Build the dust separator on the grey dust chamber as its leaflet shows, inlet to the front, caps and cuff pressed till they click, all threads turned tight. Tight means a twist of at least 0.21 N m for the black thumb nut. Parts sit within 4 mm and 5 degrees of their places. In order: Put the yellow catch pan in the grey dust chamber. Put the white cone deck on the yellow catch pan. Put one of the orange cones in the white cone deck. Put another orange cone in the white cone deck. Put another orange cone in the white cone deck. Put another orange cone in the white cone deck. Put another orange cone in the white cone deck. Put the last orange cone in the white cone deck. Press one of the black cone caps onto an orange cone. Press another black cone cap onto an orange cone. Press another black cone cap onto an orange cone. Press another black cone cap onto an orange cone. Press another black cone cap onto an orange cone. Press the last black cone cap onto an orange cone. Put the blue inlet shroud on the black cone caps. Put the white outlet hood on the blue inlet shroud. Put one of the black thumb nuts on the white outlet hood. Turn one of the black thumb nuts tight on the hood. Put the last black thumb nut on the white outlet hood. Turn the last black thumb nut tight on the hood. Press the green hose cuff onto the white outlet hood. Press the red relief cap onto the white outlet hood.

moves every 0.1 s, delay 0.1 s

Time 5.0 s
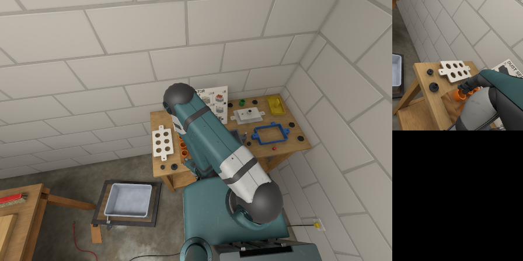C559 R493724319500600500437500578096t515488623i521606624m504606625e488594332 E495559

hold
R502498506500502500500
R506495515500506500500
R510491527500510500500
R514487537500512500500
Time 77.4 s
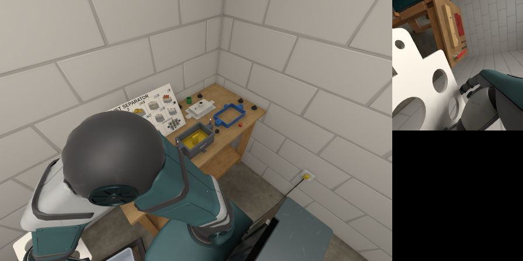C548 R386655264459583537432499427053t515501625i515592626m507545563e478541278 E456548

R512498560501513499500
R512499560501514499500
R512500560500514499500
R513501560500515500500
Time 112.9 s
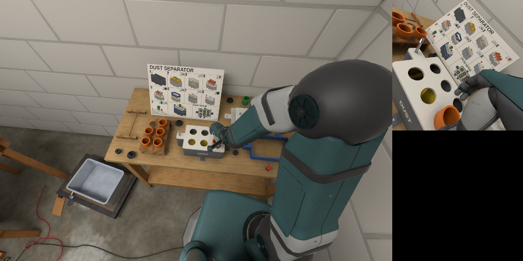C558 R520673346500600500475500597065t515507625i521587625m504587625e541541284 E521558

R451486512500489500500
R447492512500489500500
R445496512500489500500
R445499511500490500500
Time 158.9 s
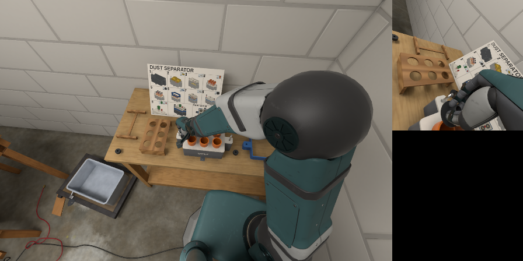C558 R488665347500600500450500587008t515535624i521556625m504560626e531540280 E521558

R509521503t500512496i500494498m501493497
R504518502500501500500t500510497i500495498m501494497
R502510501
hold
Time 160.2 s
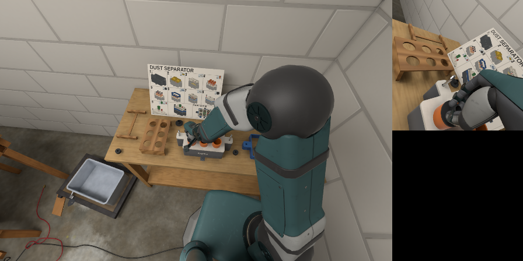C558 R493675349500600501453499588008t516534624i521555625m504559625e529545289 E521558

Rt501516495i499491497
R501510500
R501506500
R502502500
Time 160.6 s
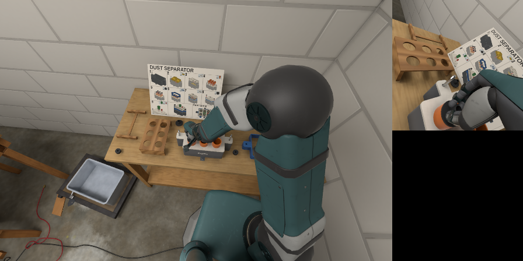C558 R493675348500600500453500588008t515534624i521555625m504559625e529545288 E521558

R502499500t501512497i499494498m500496499
Rt500504499i500498499m500498499
R501500499t500498500i500501500m500501500
Rt500496500i500503500m500503500
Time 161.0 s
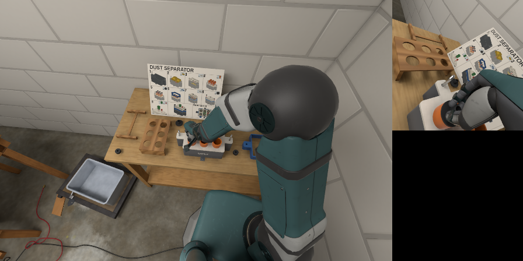C558 R493675348500600500453500588009t516534624i521556625m504560625e530545287 E521558

Rt500495500i500505500m500505500
R500500500t500493500i500510500m500506500
Rt500497500i500511500
Rm501501500
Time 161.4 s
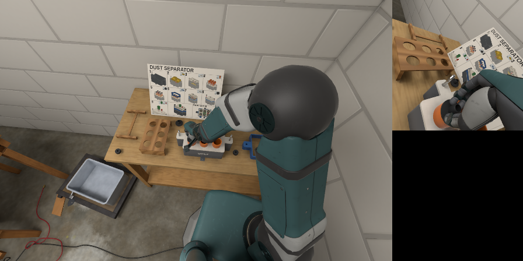C558 R493675348500600500453500588021t516528624i522563625m504566625e530545287 E521558

Ri500502500
R500500500i500499500
hold
hold
R500490500t499491500i500508500m500509500
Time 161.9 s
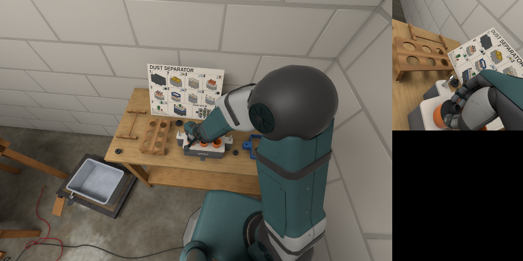C558 R493675348500600500453500588023t516528624i521567625m504566625e529545287 E521558

R499481502
R494478514
R487482528
R481492540
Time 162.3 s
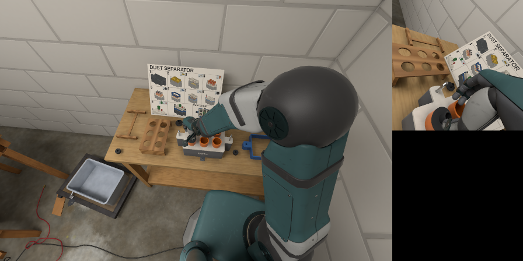C558 R491668352500600500453500589040t515520624i521574625m504574625e531542284 E521558

R479502546500501500500
R479509547
R479513547
R479518546
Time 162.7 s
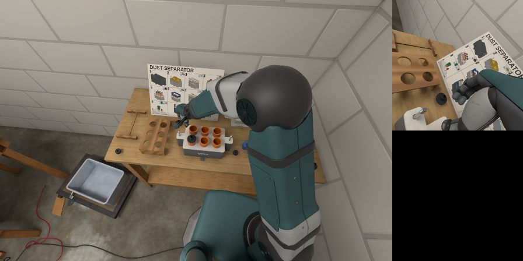C558 R483669370500600500454501589041t514519624i521575625m504575625e527549293 E521558

R480523544
R483531538
R487539530
R492542519
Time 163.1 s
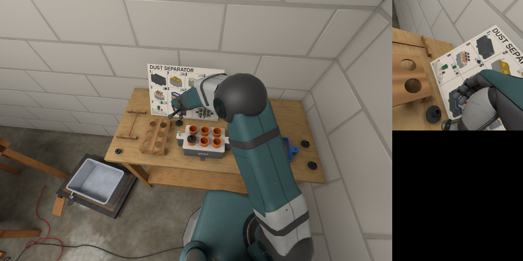C558 R475680387501600499454501589041t514519624i521575625m504575625e520563306 E521558

R496540510
R499531504
R500521501
R500511500
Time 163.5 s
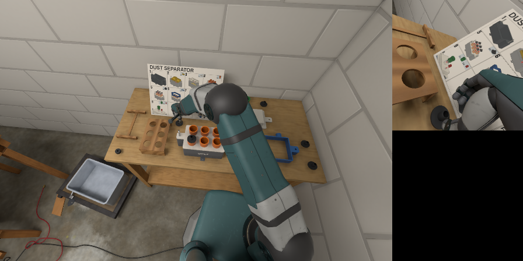C558 R473694391501600500454500589041t514519624i521575625m504575625e517576314 E521558

hold
hold
hold
R501507500t501505500i500496500m500495500
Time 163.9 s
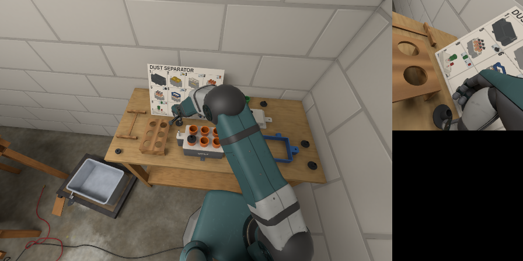C558 R473696391500600500454500589041t514519624i521575625m504575625e516578315 E521558

R501515500500501500500
R500518500i500496500m500495500
R500514500i500499500m500499500
R500507500500500500500t500507499i499496499m500498499
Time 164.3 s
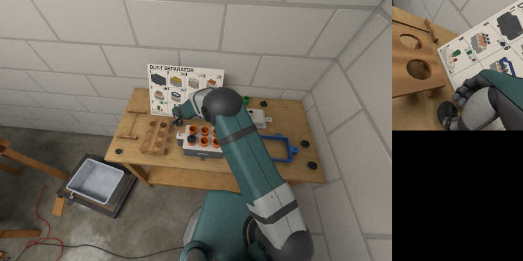C558 R473702391500600500455500589031t515524624i521571625m504570625e515581316 E521558

Rt500502500i500499500
R500500500t500507498i500495499m500497499
Rt500499500i500501500m499500500
Rt500505499i500497500m500498500
Rt500500501i500498501m500497501
Rt500501501
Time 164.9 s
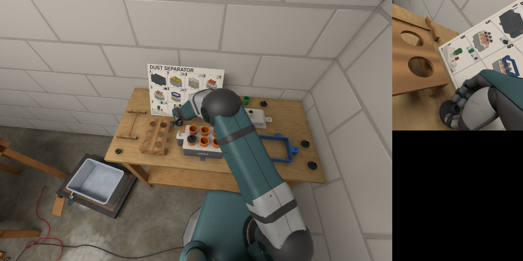C558 R473703391500600500455500589024t515529623i521568625m504568625e515582317 E521558

Rt500501501i500497500m500496500
Rt500503501i500495500m500495500
Ri500495500m500495500
Rt500504500i500496500m500495500
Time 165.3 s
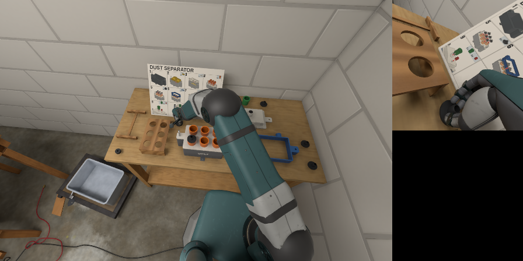C558 R473703391500600500455500589018t515531624i521564625m504563625e515582317 E521558

Rt500505500i500495500m500495500
Rt500501500i500495500m500500499
Ri500497500m500500499
Rt500508498i500497499m500497499
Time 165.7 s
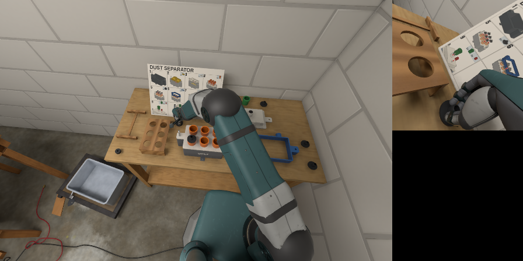C558 R473703391500600500455500589012t516532625i521559626m504560626e515582317 E521558

Rt501514496i499495498m500495499
hold
R501499500t501513496i499493497m500494498
R501493500
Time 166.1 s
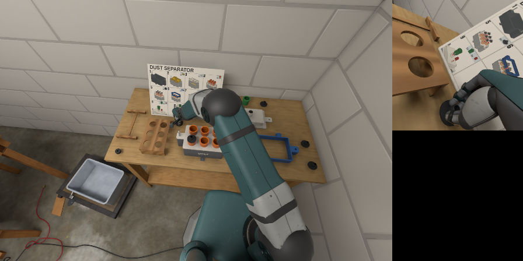C558 R473703391500600500455500589010t516534625i521559626m504560626e515582317 E521558

R500488500t500512496
R500490500
hold
hold
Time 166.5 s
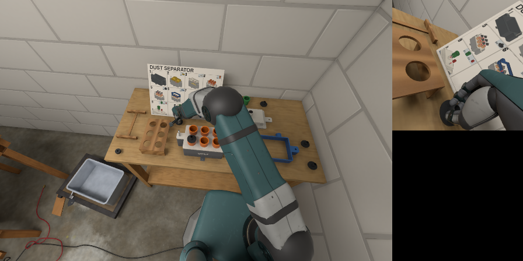C558 R473700391500600500455500589009t516534625i521558625m504559626e515580316 E521558

hold
R500489499
R501477498
R505464493
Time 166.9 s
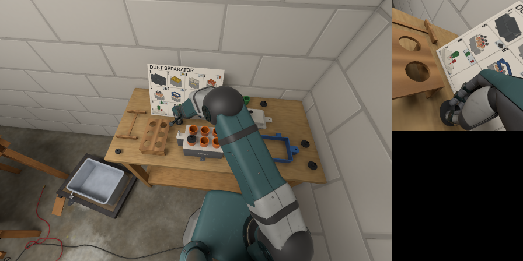C558 R473698391500600500455500589009t516534625i521558625m504559626e516579315 E521558

R510457488
R516455480500501500500t499513496
R522458473500502500500t500515495i500492497m501494497
R528464466499502500500t500516495i500491497m501493497
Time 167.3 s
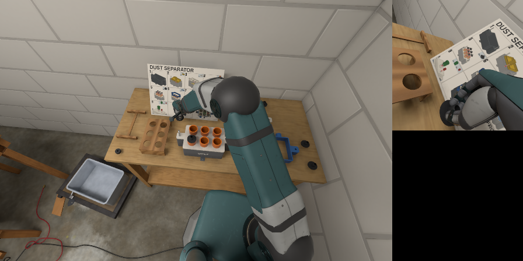C558 R477682386500600501455499590009t516534625i521558625m504559626e520565308 E521558

R530469462499502500500t500517495i500490497
R531476461499502500500
R530483464499502499500
R523498473499502499500
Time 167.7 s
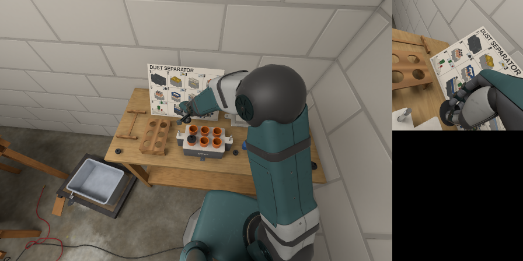C558 R489669371499600501458499591009t516534625i522558625m504559626e529549294 E521558

R514512484
R506519493
R502517498
R501510499
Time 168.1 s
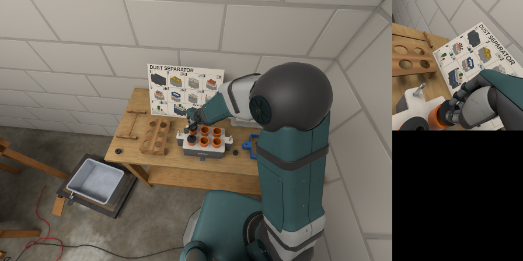C558 R495671363500600500460500592009t516534625i522558625m504559626e531547291 E521558

hold
R500501500
hold
R500501500
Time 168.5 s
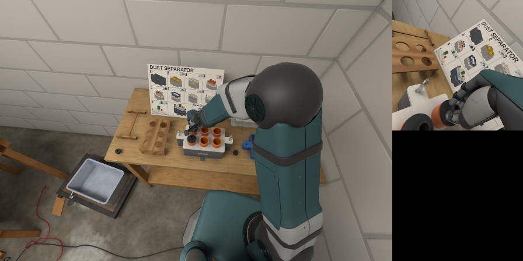C558 R495674363500600500460500592009t516534625i522558625m504559626e530548293 E521558

R500505500
R500509500
R500512500
R500515500
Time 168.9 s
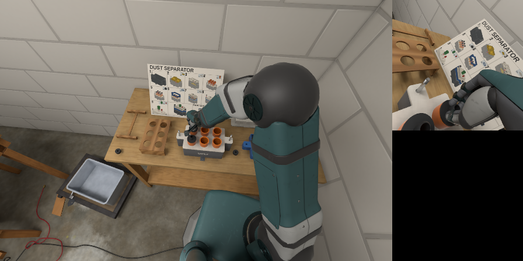C558 R495675364500600500460500592009t516534625i522557625m504559625e530549295 E521558

R500515500t501517494m500494498
R501514499
R501510500
R501506500
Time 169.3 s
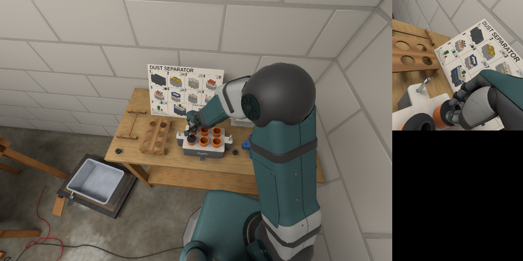C558 R495675364500600500460499592008t516534625i522557625m504559625e529549296 E521558

R501502500
R501499499t501513496i499493497m500495498
R501499500t500504499i500498499m500498499
Rt500499500i500501500m500501500
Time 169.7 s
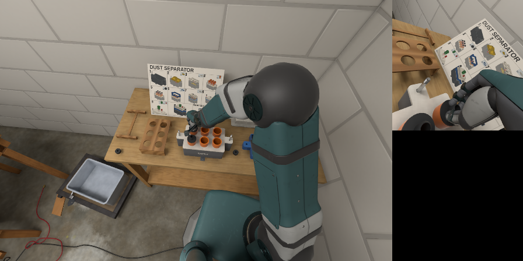C558 R495675363500600500460500592009t516534625i522557625m504559625e530549294 E521558

R500500500t500497500i500503500m500503500
Rt500495500i500505500m500505500
Rt499493500i499508500m500507500
Rt499495500i499506500m501505500
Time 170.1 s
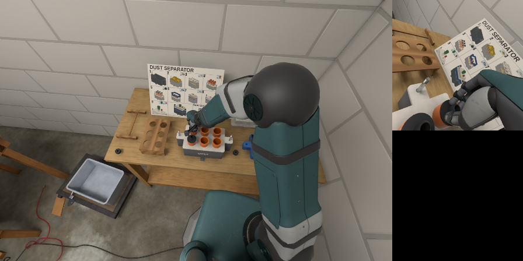C558 R495675363500600500460500592015t516531625i522561625m504562625e530549294 E521558

Rt500498500i499503500m501502500
hold
Rt500501500
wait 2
R500490500t500491500i500509500m500509500
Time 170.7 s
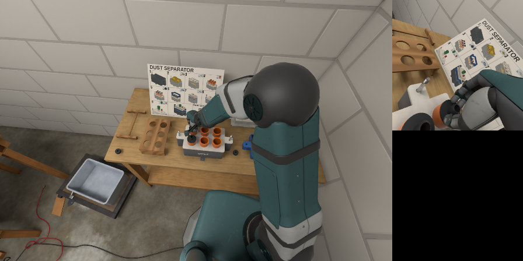C558 R495675363500600500460500592024t515528625i521566625m505566625e530549294 E521558

R502479501
R508470509500503500500
R516467519500505500500
R524468530500507500500
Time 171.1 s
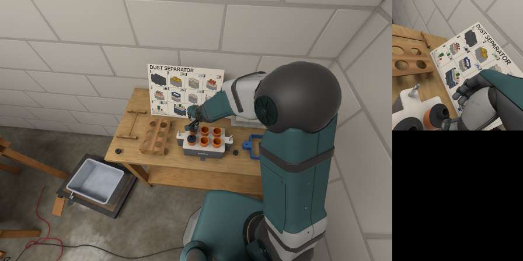C558 R497666366500600500462500593040t515519625i521575625m504575625e532545290 E521558

R530472536500508500500
R533477540500509500500
R534480541500509500500
R535482542500509500500
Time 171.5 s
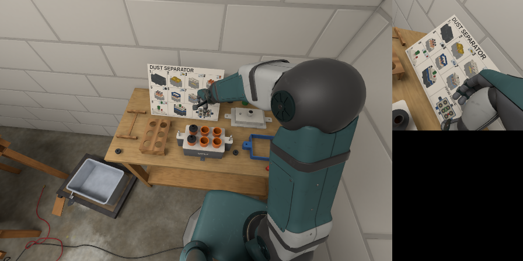C558 R509655381500600500473500596041t515519625i521575625m504575625e538544289 E521558

R536482542500508500500
R536484542501508500500
R536485542501507500500
R537488542501507500500
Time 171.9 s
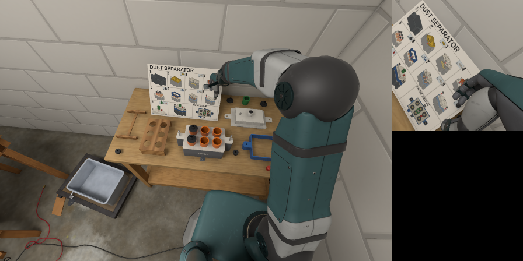C558 R523647398500600500485500599041t515519625i521575625m504575625e542547295 E521558

R537491542501507500500
R537497543500507500500
R537504543500506500500
R535515541501506500500
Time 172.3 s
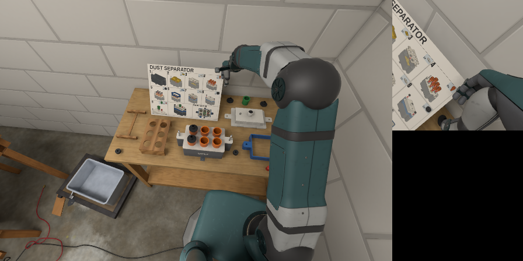C558 R538645416500600499495501600041t515519625i521575625m504575625e547555305 E521558

R532525537501505500500
R528535531501504500500
R523543526501503500500
R517549520501502500500
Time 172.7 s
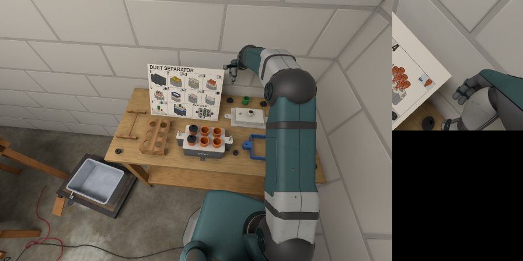C558 R550656430500600499502501600041t515519625i521575625m504575625e551569318 E521558

R512553516501502500500
R509554511
R506555507
R504550503
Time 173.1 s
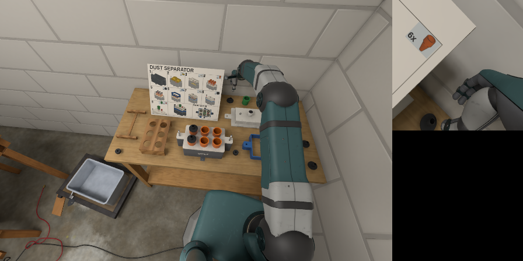C558 R555677436500600499505501600041t515519625i521575625m504575625e554586327 E521558

R502544501
R500533500501500500500
R500523500
R500512500
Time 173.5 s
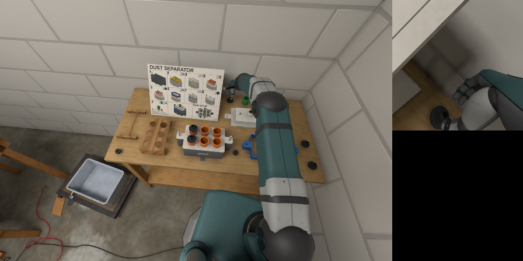C558 R556694437500600500505500600041t515519625i521575625m504575625e554598331 E521558

R500504500
hold
hold
R500508500t500506500i500495500m500495500
R500515500
